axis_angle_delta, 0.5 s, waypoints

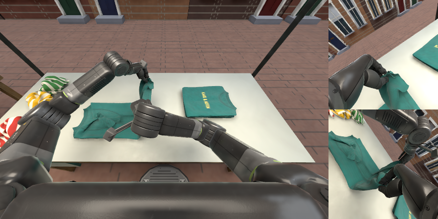R 316 99 1022, 14 -1 -99, 88 46 12, 1, tips 14 36 125, 21 51 126, 3 53 124, -12 47 121, -28 49 109. L 578 103 1022, 10 -26 -96, -97 19 -16, 0, tips 16 -34 124, 21 -50 125, 2 -48 126, -12 -47 122, -28 -49 109. Base. Head 0 54. Camera 69 2 1434, 58 0 -81, 0 -100 0

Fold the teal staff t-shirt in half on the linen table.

right position: -0.1 5.4 3.6; rotation: 0.36 -0.42 0.84 5.2; gripper: 0.0; thumb: 0.5 3.3 -1.5; index: -0.1 -1.9 -0.9; middle: 0.1 -0.6 -0.3; ring: 0.0 0.0 0.0; little: 0.0 0.0 0.0
left position: 0.0 5.3 3.6; rotation: -0.84 -0.54 -0.05 4.0; thumb: 0.3 -3.2 -1.5; index: -0.2 1.8 -0.9; middle: 0.3 0.9 -0.5; ring: 0.0 0.0 0.0; little: 0.0 0.0 0.0
base: 0.0 0.0 0.0
head: -0.1 0.0
